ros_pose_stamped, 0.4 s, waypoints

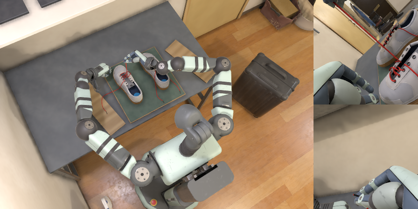R 591 7 1062, 30 88 -37, 95 -29 7, 0, tips 11 36 105, 15 42 105, 5 37 55, -8 36 48. L 642 93 913, 6 -29 -96, -32 90 -29, 0, tips 13 -31 104, 13 -48 105, 5 -36 63, -8 -34 56. Base. Camera -30 280 2260, 27 -23 -94, -51 -86 6
right_pose: {position: {x: 0.5914, y: 0.0072, z: 1.0623}, orientation: {x: -0.652, y: -0.509, z: -0.469, w: 0.309}}
right_gripper: {position: 0.0000}
right_thumb: {thumb_x: 0.0114, thumb_y: 0.0361, thumb_z: 0.1053}
right_index: {index_x: 0.0153, index_y: 0.0425, index_z: 0.1054}
right_middle: {middle_x: 0.0053, middle_y: 0.0369, middle_z: 0.0546}
right_ring: {ring_x: -0.0083, ring_y: 0.0357, ring_z: 0.0485}
left_pose: {position: {x: 0.6425, y: 0.0933, z: 0.9135}, orientation: {x: -0.164, y: 0.975, z: -0.149, w: 0.007}}
left_gripper: {position: 0.0000}
left_thumb: {thumb_x: 0.0129, thumb_y: -0.0305, thumb_z: 0.1045}
left_index: {index_x: 0.0134, index_y: -0.0478, index_z: 0.1053}
left_middle: {middle_x: 0.0054, middle_y: -0.0364, middle_z: 0.0628}
left_ring: {ring_x: -0.0084, ring_y: -0.0336, ring_z: 0.0557}
base: {forward: 0.0000, left: 0.0000, turn_left: 0.000}

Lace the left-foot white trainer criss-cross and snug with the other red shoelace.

right_pose: {position: {x: 0.5928, y: -0.0025, z: 1.1530}, orientation: {x: -0.658, y: -0.446, z: -0.501, w: 0.341}}
right_thumb: {thumb_x: 0.0130, thumb_y: 0.0459, thumb_z: 0.1021}
right_index: {index_x: 0.0160, index_y: 0.0329, index_z: 0.1022}
right_middle: {middle_x: 0.0052, middle_y: 0.0369, middle_z: 0.0554}
right_ring: {ring_x: -0.0083, ring_y: 0.0357, ring_z: 0.0484}
left_pose: {position: {x: 0.6425, y: 0.0936, z: 0.9133}, orientation: {x: -0.164, y: 0.975, z: -0.149, w: 0.007}}
left_thumb: {thumb_x: 0.0128, thumb_y: -0.0306, thumb_z: 0.1046}
left_index: {index_x: 0.0137, index_y: -0.0479, index_z: 0.1060}
left_middle: {middle_x: 0.0054, middle_y: -0.0362, middle_z: 0.0629}
left_ring: {ring_x: -0.0084, ring_y: -0.0334, ring_z: 0.0559}
